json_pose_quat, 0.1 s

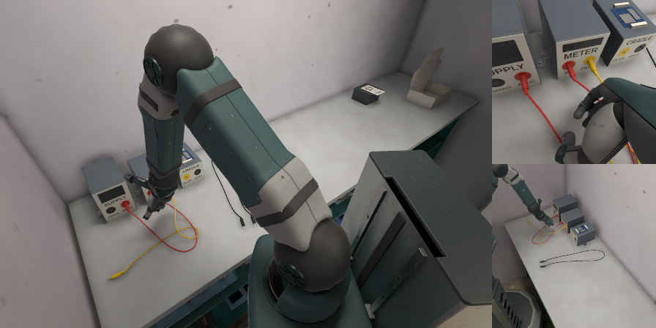R 462 -323 79, 48 32 -82, -18 -88 -44, 13, tips 17 27 106, 17 67 108, 6 43 74. Base. Camera 189 206 758, -4 -75 -66, -100 5 1
{"arm": {"position": [0.462, -0.323, 0.079], "rotation": [0.202, -0.944, 0.141, -0.222], "gripper": 0.013, "thumb": [0.017, 0.027, 0.106], "index": [0.017, 0.067, 0.108], "middle": [0.006, 0.043, 0.074]}, "base": [0.000, 0.000, 0.000]}

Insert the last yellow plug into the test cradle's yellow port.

{"arm": {"position": [0.477, -0.293, 0.078], "rotation": [0.153, -0.960, 0.009, -0.233], "thumb": [0.018, 0.027, 0.106], "middle": [0.006, 0.044, 0.074]}}
